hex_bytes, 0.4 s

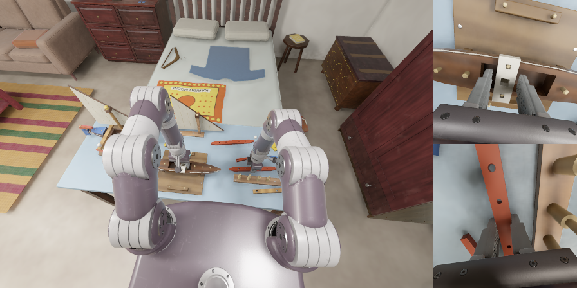R 204 901 411, 0 100 0, 1 0 -100, 23. L -173 826 398, 0 100 0, -100 0 10, 42. Base. Head 5 57. Camera 914, 0 84 54, 100 0 0

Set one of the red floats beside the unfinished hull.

7F97FD6C2800800800FFF81184A68B8018078008E4800800800800800
